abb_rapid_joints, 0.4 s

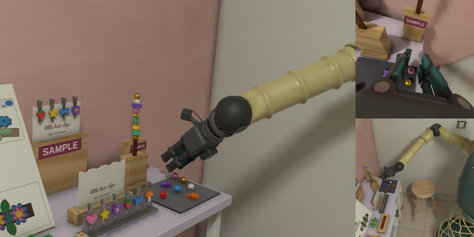R joints 93 17 65 94 39 50 87, 879 126 57, 69 22 -69, 31 -95 0, 27. Torso joints 632. Camera -65 674 435, 84 -49 -24, -48 -87 8
MoveAbsJ [93.4,16.8,64.8,93.7,39.2,50.4,87.4], vmax, fine, tool0;
g_MoveTo 27.0;
Set_torso [632.4];

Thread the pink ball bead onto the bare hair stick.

MoveAbsJ [92.7,16.8,64.6,93.5,38.4,50.3,87.8], vmax, fine, tool0;
